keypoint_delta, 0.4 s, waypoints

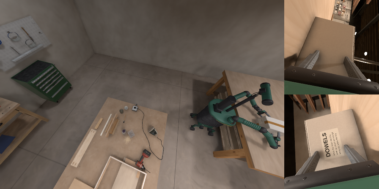R 2265 1579 347, 70 0 71, 0 100 0, 80. L 2335 1581 606, 26 0 -97, 0 -100 0, 80. Base. Camera 1682, 3 83 56, 100 -4 0

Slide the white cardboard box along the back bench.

R502499494497495503498504503 L506498505489499497490499497 B500500500
